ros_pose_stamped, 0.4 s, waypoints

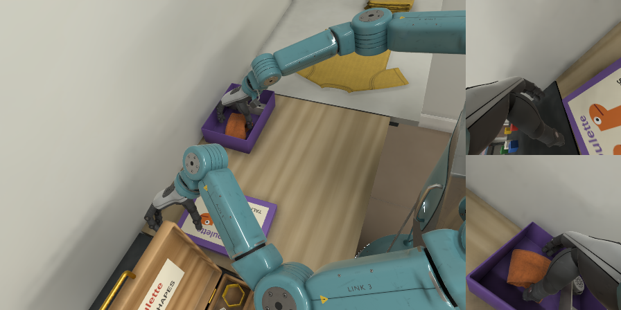R 703 -61 823, -1 14 -99, 100 7 0, 84, tips 15 -3 124, 22 96 125, 4 96 125. L 633 328 880, -13 29 -95, -91 -40 0, 84, tips 15 3 125, 21 -96 126, 4 -96 125. Base. Camera 266 492 1544, 41 -47 -78, -86 -49 -16
right_pose: {position: {x: 0.7035, y: -0.0612, z: 0.8228}, orientation: {x: -0.679, y: -0.731, z: -0.048, w: 0.051}}
right_gripper: {position: 0.0837}
right_thumb: {thumb_x: 0.0149, thumb_y: -0.0028, thumb_z: 0.1243}
right_index: {index_x: 0.0215, index_y: 0.0955, index_z: 0.1250}
right_middle: {middle_x: 0.0042, middle_y: 0.0963, middle_z: 0.1255}
left_pose: {position: {x: 0.6326, y: 0.3284, z: 0.8803}, orientation: {x: -0.827, y: 0.538, z: 0.137, w: 0.088}}
left_gripper: {position: 0.0840}
left_thumb: {thumb_x: 0.0153, thumb_y: 0.0030, thumb_z: 0.1245}
left_index: {index_x: 0.0213, index_y: -0.0957, index_z: 0.1257}
left_middle: {middle_x: 0.0043, middle_y: -0.0963, middle_z: 0.1252}
base: {forward: 0.0000, left: 0.0000, turn_left: 0.000}

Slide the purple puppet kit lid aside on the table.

right_pose: {position: {x: 0.6881, y: -0.0486, z: 0.8803}, orientation: {x: -0.669, y: -0.740, z: -0.044, w: 0.049}}
right_gripper: {position: 0.0835}
right_thumb: {thumb_x: 0.0149, thumb_y: -0.0028, thumb_z: 0.1241}
right_index: {index_x: 0.0215, index_y: 0.0958, index_z: 0.1250}
right_middle: {middle_x: 0.0041, middle_y: 0.0960, middle_z: 0.1256}
left_pose: {position: {x: 0.6443, y: 0.3726, z: 0.8529}, orientation: {x: -0.829, y: 0.534, z: 0.140, w: 0.091}}
left_gripper: {position: 0.0841}
left_thumb: {thumb_x: 0.0153, thumb_y: 0.0029, thumb_z: 0.1246}
left_index: {index_x: 0.0213, index_y: -0.0959, index_z: 0.1256}
left_middle: {middle_x: 0.0044, middle_y: -0.0966, middle_z: 0.1252}
